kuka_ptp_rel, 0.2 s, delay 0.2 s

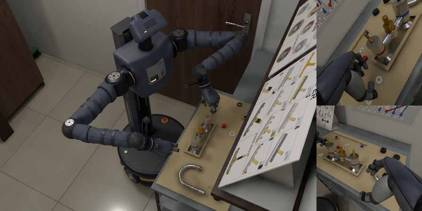R joints 100 80 -95 113 119 -54 7, 457 -250 142, -23 44 -87, 88 47 0, 52, tips 15 13 124, 24 81 125, 6 80 125, -10 40 66, -21 40 59. L joints 93 44 -96 140 51 -84 89, 409 98 63, 0 0 -100, -98 18 0, 21, tips 17 -22 106, 17 -72 107, 6 -44 74, -10 -41 66, -21 -39 60. Torso joints 620. Base. Camera 1143 -833 1556, -49 40 -77, 69 73 -7

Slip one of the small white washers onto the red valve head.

R: PTP_REL {A1 -0.10, A2 0.02, A3 -0.07, A4 0.03, A5 -0.04, A6 0.14, A7 -0.07}
L: PTP_REL {A1 -0.23, A2 0.06, A3 -1.90, A4 -0.07, A5 -1.77, A6 0.94, A7 0.73}
L: GRIP(20.9)
SET_torso({t1 1.0})
